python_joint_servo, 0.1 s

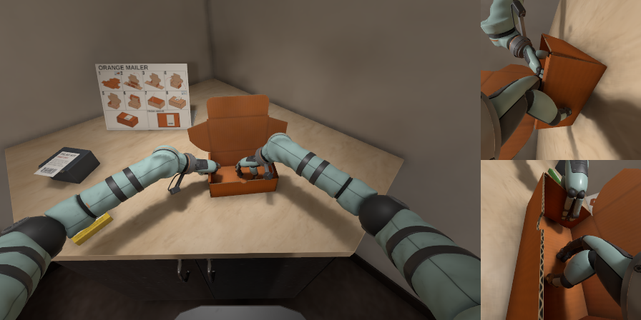R joints 57 25 -47 71 85 -70 0, 552 -25 15, 0 0 -100, 48 88 0, 35, tips 13 16 104, 18 63 105, 4 65 105. L joints 46 43 -46 91 78 -48 -34, 559 104 36, 51 -3 -86, -15 98 -12, 4, tips 13 -28 102, 18 -43 106, 4 -46 104. Torso joints 319. Base. Head 0 41. Camera 102 -1 542, 72 0 -70, 0 -100 0
right.servo_j([0.991, 0.439, -0.814, 1.247, 1.492, -1.214, -0.003])
right.gripper.move(0.035)
right.move_thumb(0.013, 0.016, 0.104)
right.move_index(0.018, 0.063, 0.105)
right.move_middle(0.004, 0.065, 0.105)
left.servo_j([0.810, 0.743, -0.807, 1.593, 1.365, -0.843, -0.586])
left.gripper.move(0.004)
left.move_thumb(0.013, -0.028, 0.102)
left.move_index(0.018, -0.043, 0.106)
left.move_middle(0.004, -0.046, 0.104)
torso.move(0.319)
base.move(0.000, 0.000, 0.000)
head.move(0.000, 0.717)

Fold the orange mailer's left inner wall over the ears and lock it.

right.servo_j([0.983, 0.429, -0.816, 1.223, 1.484, -1.200, -0.028])
right.gripper.move(0.042)
right.move_thumb(0.012, 0.013, 0.105)
right.move_index(0.018, 0.066, 0.105)
right.move_middle(0.004, 0.067, 0.105)
left.servo_j([0.854, 0.722, -0.849, 1.565, 1.315, -0.924, -0.514])
left.gripper.move(0.000)
left.move_thumb(0.015, -0.046, 0.095)
left.move_index(0.015, -0.022, 0.096)
left.move_middle(0.004, -0.039, 0.100)
